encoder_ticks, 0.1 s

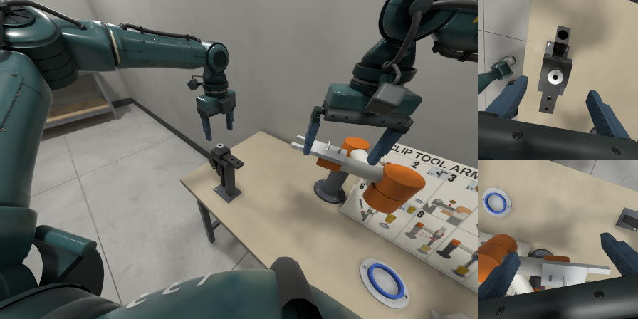R joints 118 33 -92 103 -64 97 -109, 402 -108 370, 0 0 -100, 0 100 0, 110. L joints 121 30 -123 78 119 -81 99, 540 201 294, 1 1 -100, 87 -49 0, 80. Torso joints 350. Base. Head 15 41. Camera 111 21 566, 73 19 -65, 25 -97 0
3391,2428,997,3222,1319,3154,807,110,3425,2389,648,2938,3404,1127,3169,80,350,0,0,2048,2215,2512

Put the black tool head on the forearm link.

3391,2427,997,3222,1319,3154,807,110,3419,2396,647,2948,3398,1138,3173,80,350,0,0,2048,2215,2512
